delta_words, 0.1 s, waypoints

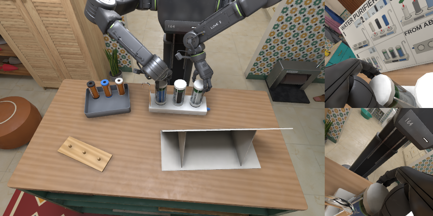R 2 607 589, 1 100 0, 32 0 95, 61, tips 13 2 105, 20 76 106, 5 76 105, -8 34 55, -18 33 50. L 178 607 578, 0 100 -1, -58 1 82, 62, tips 13 -2 104, 20 -76 105, 5 -76 106, -8 -34 55, -18 -33 50. Base. Camera 775, 1 80 59, 100 -2 0

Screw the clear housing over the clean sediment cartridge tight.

R away 1 tipaway 0 close 3t500503500i500498500m500497500r500500499l500500500 L away 1 tipaway 0 close 4t500496500i500503500m500503500r500500500l500500499 B500501500
